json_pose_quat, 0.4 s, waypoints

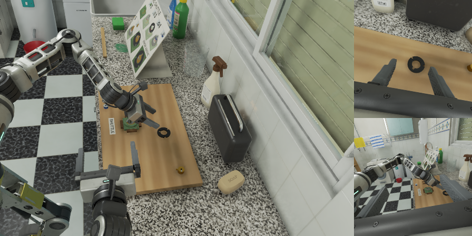R 417 -106 1227, -11 99 -7, 99 11 8, 110. L 552 245 985, 74 10 -67, 14 -99 0, 69. Base. Camera 481 -556 1798, 14 70 -70, 99 -8 11
{"right": {"position": [0.417, -0.106, 1.227], "rotation": [0.488, -0.466, -0.564, -0.476], "gripper": 0.110}, "left": {"position": [0.552, 0.245, 0.985], "rotation": [0.029, -0.911, -0.062, -0.407], "gripper": 0.069}, "base": [0.000, 0.000, 0.000]}

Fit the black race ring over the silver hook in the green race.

{"left": {"position": [0.580, 0.234, 0.975], "rotation": [0.118, -0.874, -0.264, -0.389], "gripper": 0.075}}
